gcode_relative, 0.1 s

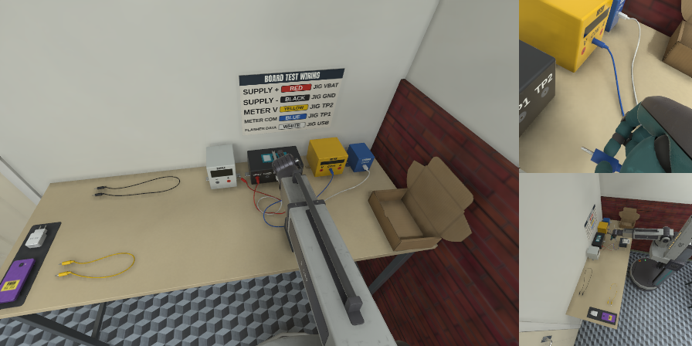R 690 37 69, 23 28 -93, 14 -96 -26, 0, tips 18 37 103, 19 58 104, 7 32 70, -7 29 64, -17 31 57. Base. Head 0 46. Camera 35 171 849, 69 0 -72, 0 -100 0

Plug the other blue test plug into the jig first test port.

G91 G1 X0.1 Y-1.9 Z0.5 A0.1 B0.2 C-0.3 S0.1
